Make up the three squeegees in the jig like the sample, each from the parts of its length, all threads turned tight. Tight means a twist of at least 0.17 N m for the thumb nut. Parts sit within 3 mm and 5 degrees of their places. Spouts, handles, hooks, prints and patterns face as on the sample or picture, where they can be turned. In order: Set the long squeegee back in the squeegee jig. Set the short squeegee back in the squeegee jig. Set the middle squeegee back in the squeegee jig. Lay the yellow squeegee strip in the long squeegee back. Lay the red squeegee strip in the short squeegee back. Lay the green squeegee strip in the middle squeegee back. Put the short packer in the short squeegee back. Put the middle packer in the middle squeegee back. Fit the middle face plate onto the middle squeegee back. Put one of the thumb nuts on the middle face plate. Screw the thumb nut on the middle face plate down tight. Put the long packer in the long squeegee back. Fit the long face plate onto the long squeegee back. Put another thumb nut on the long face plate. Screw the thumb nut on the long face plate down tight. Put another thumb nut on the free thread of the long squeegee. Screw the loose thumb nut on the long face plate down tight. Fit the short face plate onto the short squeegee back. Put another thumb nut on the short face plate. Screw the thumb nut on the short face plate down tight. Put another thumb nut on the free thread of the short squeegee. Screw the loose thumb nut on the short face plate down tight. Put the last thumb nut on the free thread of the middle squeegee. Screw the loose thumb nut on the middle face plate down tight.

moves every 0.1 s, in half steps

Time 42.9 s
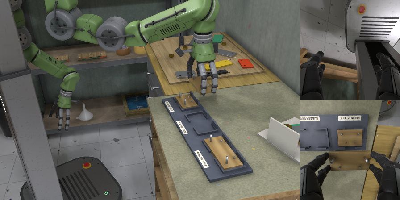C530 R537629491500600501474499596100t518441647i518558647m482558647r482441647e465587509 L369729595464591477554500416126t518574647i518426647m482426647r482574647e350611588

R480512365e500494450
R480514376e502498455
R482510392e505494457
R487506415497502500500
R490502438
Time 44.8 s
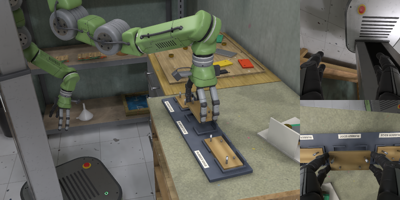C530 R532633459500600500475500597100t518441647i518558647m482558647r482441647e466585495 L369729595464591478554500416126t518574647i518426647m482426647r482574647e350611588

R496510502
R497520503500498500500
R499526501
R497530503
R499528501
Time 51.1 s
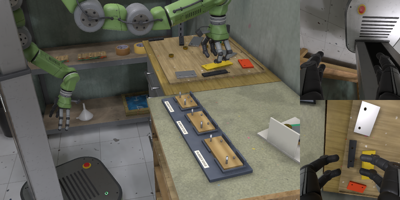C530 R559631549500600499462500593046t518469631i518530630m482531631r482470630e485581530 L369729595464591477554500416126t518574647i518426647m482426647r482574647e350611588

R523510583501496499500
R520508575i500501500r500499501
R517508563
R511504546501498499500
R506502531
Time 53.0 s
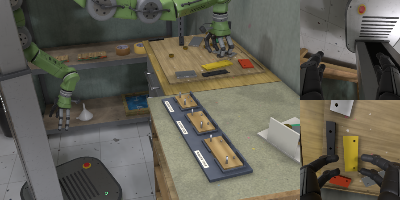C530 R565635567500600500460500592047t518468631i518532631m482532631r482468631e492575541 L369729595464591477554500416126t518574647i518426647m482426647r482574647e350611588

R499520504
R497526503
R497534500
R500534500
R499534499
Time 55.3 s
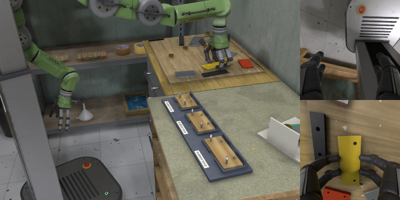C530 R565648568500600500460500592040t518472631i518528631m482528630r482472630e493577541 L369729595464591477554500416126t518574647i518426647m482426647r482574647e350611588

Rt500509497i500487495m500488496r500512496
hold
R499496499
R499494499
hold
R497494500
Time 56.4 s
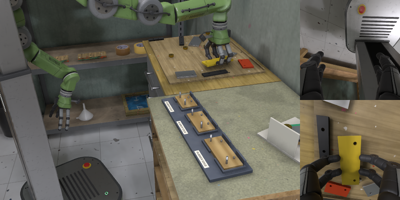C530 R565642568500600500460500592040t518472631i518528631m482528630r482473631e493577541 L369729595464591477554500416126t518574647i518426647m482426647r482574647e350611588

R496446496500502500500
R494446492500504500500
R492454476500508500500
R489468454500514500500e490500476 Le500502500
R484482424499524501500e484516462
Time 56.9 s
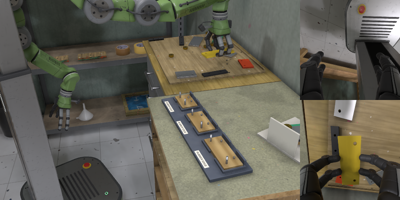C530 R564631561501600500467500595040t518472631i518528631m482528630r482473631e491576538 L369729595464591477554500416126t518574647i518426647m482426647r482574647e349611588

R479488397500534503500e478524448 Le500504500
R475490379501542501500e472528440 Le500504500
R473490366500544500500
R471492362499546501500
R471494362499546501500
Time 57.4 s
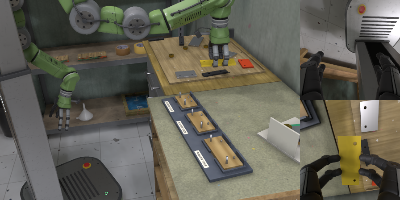C530 R557629529501600501504499600040t518472631i518528631m482528630r482473631e483583523 L369729595464591477554500416126t518574647i518426647m482426647r482574647e349612588

R473496363499546501500
R473496363499546501500
R473498361499546501500
R473498361499546501500
R473502363499546501500
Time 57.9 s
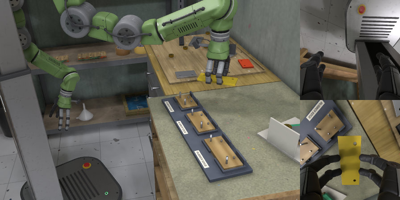C530 R551629493500600501544499590040t518472631i518528631m482528630r482473631e478586508 L369729595464591477554500416126t518574647i518426647m482426647r482574647e349612588

R471502365499546501500
R471504365497546500500
R471506365499546499500
R473506366499544499500
R473508363499544501500
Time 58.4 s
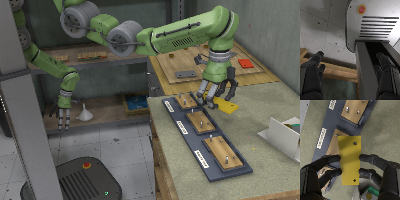C530 R544631458500600501576499565040t518472631i518528631m482528630r482473631e476586493 L369729595464591477554500416126t518574647i518426647m482426647r482574647e349612588

R473510366499544501500
R471510371499544499500
R473510380499540499500
R478508396499536499500
R484506418497528500500
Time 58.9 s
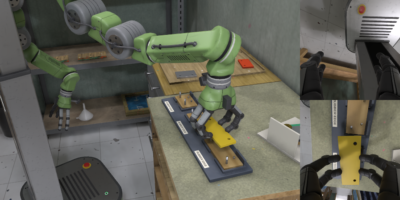C530 R538634427500600501594500533040t518472631i518528631m482528630r482473631e478581476 L369729595464591477554500416126t518574647i518426647m482426647r482574647e349612588

R489504442497520500500
R492502465499512499500
R495500482499506499500
R497498494
hold
hold
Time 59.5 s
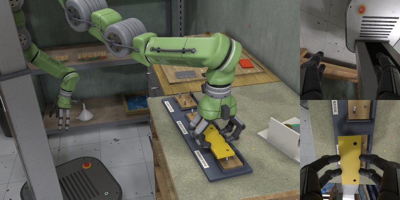C530 R536635420500600500597500526040t518472631i518528631m482528630r482473631e478577470 L369729595464591477554500416126t518574647i518426647m482426647r482574647e349612588

R499498501
hold
R499500501
R499504504500502500500
R499512504
R497518503
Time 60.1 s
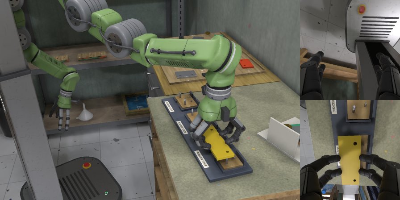C530 R537637420500600500597500525040t518472631i518528631m482528630r482473631e478578470 L369729595464591478554500416126t518574647i518426647m482426647r482574647e349612588

R499518501
R499514501
R499508501
hold
Rt500509496r500512495
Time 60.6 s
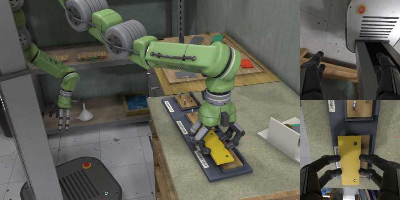C530 R537640420500600500597500525040t518472631i518528631m482528630r482473631e478579471 L369729595464591478554500416126t518574647i518426647m482426647r482574647e349612588

hold
hold
R497502500
R497508500
R499514501
R497516503
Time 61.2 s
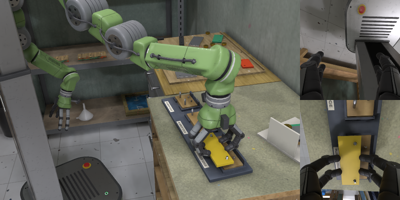C530 R537642420500600500597500525040t518472631i518528631m482528630r482473631e478579470 L369729595464591478554500416126t518574647i518426647m482426647r482574647e349612588

R497514503
R499510501
R499502501
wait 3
Rt500505498i500493497m500494498r500506497
R499496501t500500501i500499500m500499500r500501500
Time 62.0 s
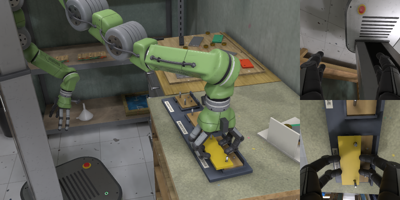C530 R537645420500600500597500525040t518472631i518528631m482528630r482473631e478580471 L369729595464591478554500416126t518574647i518426647m482426647r482574647e349612588

Rt500499500i500501500m500501500r500499500
R499494501t500498500i500502500m500502500r500498500
R497494500t500497499i500503500m500503500r500497500
R497492500t500497500i500504500m500504500r500496500
R499484501t500497501i500503501m500503501r500496501
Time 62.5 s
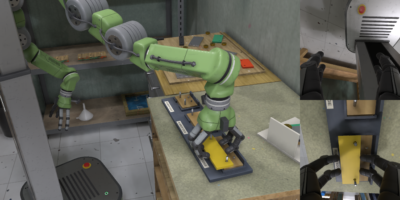C530 R537644420500600500597500525045t518469631i518530631m482530631r482470631e478579471 L369729595464591478554500416126t518574647i518426647m482426647r482574647e349612588

R497472503t500498501
R497458503
R497448503
R499450501
R497464500
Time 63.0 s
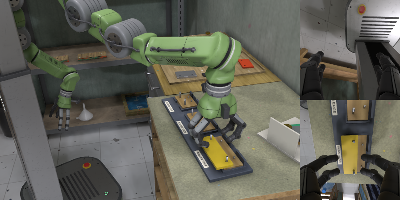C530 R537634420500600500597500525049t518467632i518532632m482532632r482467632e478577471 L369729595464591478554500416126t518574647i518426647m482426647r482574647e349612588

R497480500
hold
hold
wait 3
R499496504
hold
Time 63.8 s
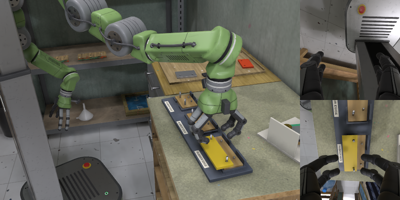C530 R537631420500600500597500525049t518467632i518532632m482532632r482467632e479576470 L369729595464591478554500416126t518574647i518426647m482426647r482574647e349612588

hold
hold
R499494501t500501499i500499499m500499499r500501499
R499490501
R497488500
R497490500
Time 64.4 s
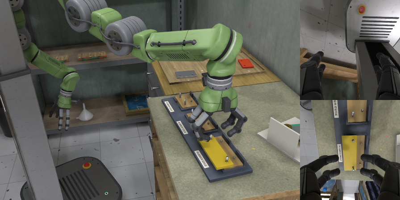C530 R537630420500600500597500525047t518468631i518531631m482531631r482468631e479576470 L369729595464591478554500416126t518574647i518426647m482426647r482574647e349612588

R497492500
hold
hold
hold
B503502500
B510507500
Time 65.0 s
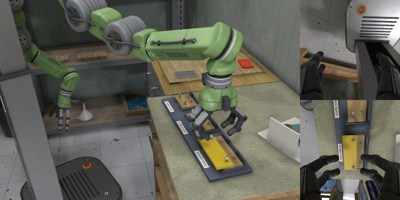C530 R537629420500600500597500525047t518468631i518531631m482531631r482468631e479576471 L369729595464591478554500416126t518574647i518426647m482426647r482574647e349612588

B521513500
B533520500
B543527500
B549532500
B553534500
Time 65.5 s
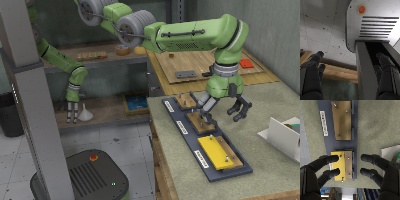C530 R546629439500600500597500525047t518468631i518531631m482531631r482468631e488576490 L378729614464591478554500416126t518574647i518426647m482426647r482574647e358612607

B555535499
B555534499
B551532499
B545529500
B537524500
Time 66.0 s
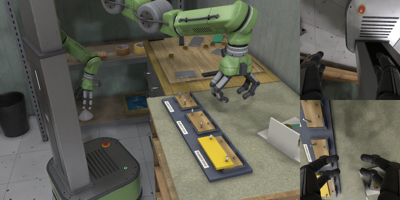C530 R559629468500600500597500525047t518468631i518531631m482531631r482468631e501576518 L392729643464591477553500416126t518574647i518426647m482426647r482574647e372612636

B528517500
B516510500
hold
hold
R496500496
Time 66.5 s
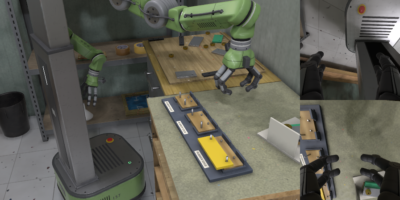C530 R563629476500600500597500525047t518468631i518531631m482531631r482468631e505576526 L395729651464591477554500416126t518574647i518426647m482426647r482574647e375612644

hold
hold
hold
hold
hold
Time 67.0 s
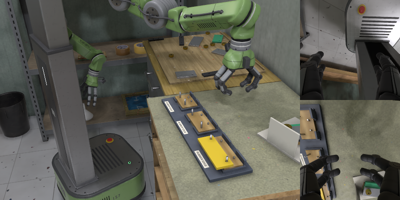C530 R563629476500600500597500525047t518468631i518531631m482531631r482468631e505576526 L395729651464591477554500416126t518574647i518426647m482426647r482574647e376612644

hold
R499498504
R502496516
R512494539500502500500
R520492563500504500500
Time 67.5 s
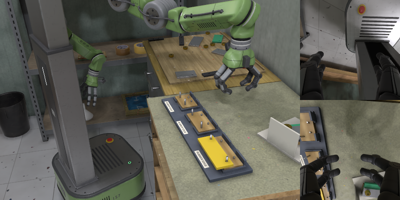C530 R564629479500600500597500524047t518468631i518531631m482531631r482468631e505577528 L395729651464591478554500416126t518574647i518426647m482426647r482574647e376612644

R530490593500508500500
R537490615500510500500
R543492629500510500500
R546494635500508500500
R546498635500510500500
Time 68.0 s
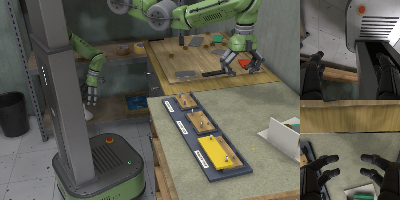C530 R574627509500600499599500517047t518468631i518531631m482531631r482468631e508583543 L395729651464591478554500416126t518574647i518426647m482426647r482574647e376612644

R544502636503510500500
R546508638503510500500
R544512636501510499500
R543516632500510500500
R541518628501508499500
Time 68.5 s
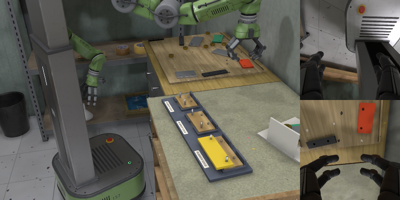C530 R587630544500600500600500508047t518468631i518531631m482531631r482468631e513585559 L396729651464591478554500416126t518574647i518426647m482426647r482574647e376612644

R537518612501508499500
R531516595501506499500
R523510572501506499500
R514506549
R506502528
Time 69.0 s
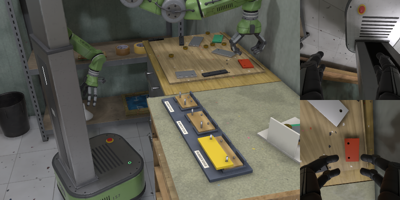C530 R595634566500600500600500502047t518468631i518531631m482531631r482468631e518583570 L396729651464591478554500416126t518574647i518426647m482426647r482574647e376612644

R502502513
hold
R499498501
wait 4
R496498499
hold
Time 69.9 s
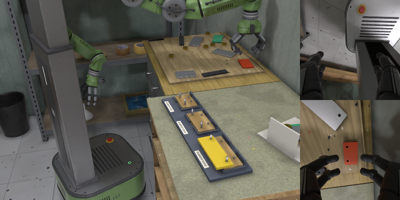C530 R595634568500600500600500502047t518468631i518531631m482531631r482468631e519583570 L396729651464591478554500416126t518574647i518426647m482426647r482574647e376612644

hold
R497496500
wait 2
R499504501
R500510503
R500518506
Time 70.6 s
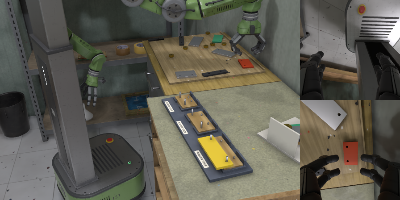C530 R595635568500600500600500502047t518468631i518531631m482531631r482468631e519584570 L395729651464591478554500416126t518574647i518426647m482426647r482574647e376612644

R500524506
R500530503
R500532503
R499532501
R497530500
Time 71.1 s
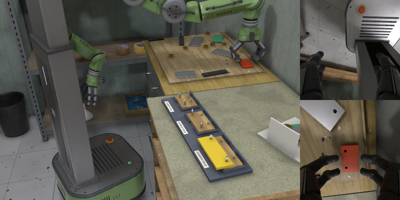C530 R596643569500600500600500502047t518468631i518531631m482531631r482468631e519585571 L396729651464591478554500416126t518574647i518426647m482426647r482574647e376612644

R497522500
R497512500
R494504500
R492500500
R487498499
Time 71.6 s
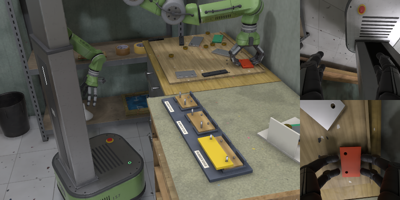C530 R595647568500600500600500502047t518468631i518531631m482531631r482468631e518586571 L396729651464591478554500416126t518574647i518426647m482426647r482574647e376612644

R484496499
R484498499
R487498499
R493490499
R496484499
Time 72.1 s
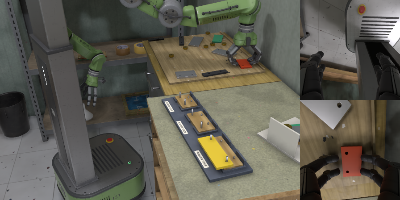C530 R593647568500600500600500502047t518468631i518531631m482531631r482468631e515589570 L395729651464591478554500416126t518574647i518426647m482426647r482574647e376612644

R497486500
hold
hold
hold
R503500503
R504504504
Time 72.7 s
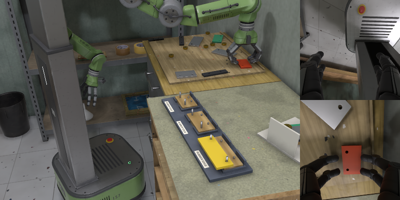C530 R593645568500600500600500502047t518468631i518531631m482531631r482468631e516588570 L396729651464591478554500416126t518574647i518426647m482426647r482574647e376612644

R503508503
R501508501
R499506501
R497506500
hold
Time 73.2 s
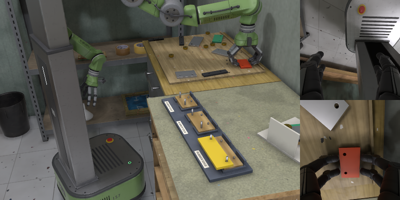C530 R594648568500600500600500502047t518468631i518531631m482531631r482468631e516588571 L396729651464591478554500416126t518574647i518426647m482426647r482574647e376612644

hold
hold
Rt500504500i500494500m500494500r500505500
Rt500510500i500489500m500489500r500511500
Rt500510500i500488500m500488500r500512500
Rt500501499i500499499m500499499r500501499
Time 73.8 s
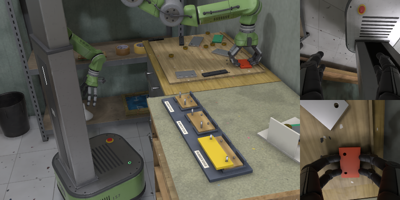C530 R594648568501600500600499502039t518472633i518527632m482527632r482473632e516588571 L395729651464591478554500416126t518574647i518426647m482426647r482574647e376612644

Rt500504497i500494497m500494497r500504497
Rt500505496i500492495m500492495r500506496
Rt500506497
Rr500508497
Rt500507497i500491496m500491496r500509496
Rt500508497i500490496m500490496r500510496
R497496500
Rt500509496i500488495m500488495r500511495
R497494500
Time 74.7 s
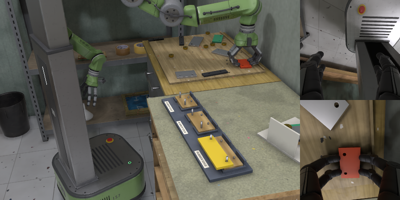C530 R594648568500600500600500502040t518472631i518527631m482527631r482472630e516588571 L396729651464591478554500416126t518574647i518426647m482426647r482574647e376612644

Rt500510496i500487494m500487494r500513495
hold
R499496501
R499494501
R499492501
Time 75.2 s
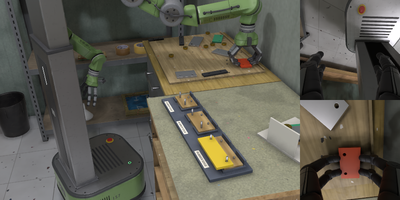C530 R594647568500600500600500502039t518472631i518527630m482527630r482473630e517588571 L395729651464591478554500416126t518574647i518426647m482426647r482574647e376612644

R497486500
R497478500
R496466502
R497452500
R496444499
